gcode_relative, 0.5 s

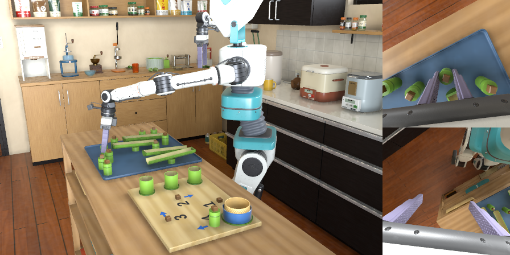R 299 -270 374, 0 0 -100, 0 100 0, 128. L 664 305 39, 16 6 -98, 34 -94 0, 35. Base. Camera -137 1858 656, 22 -93 -29, -97 -23 -1

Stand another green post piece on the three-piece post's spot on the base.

T2 G91 G1 X-3.7 Y3.7 Z41.6 A0.0 B-0.1 C0.5 S27.2
